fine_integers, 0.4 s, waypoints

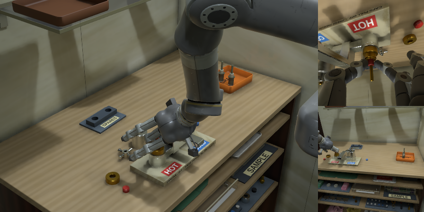R 576 61 109, 63 -17 -76, 34 94 7, 13, tips 0 -19 174, 30 95 176, 0 17 178, -30 95 176. Camera -88 923 860, 53 -68 -51, -79 -61 0
57599,6084,10917,4537,23934,-654,1273,0,-1874,17393,3034,9504,17589,0,1729,17762,-3034,9512,17581

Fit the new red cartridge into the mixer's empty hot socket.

57595,6091,15917,4422,23982,-595,1625,0,-2201,17432,3034,10145,17242,0,2059,17731,-3034,10153,17234
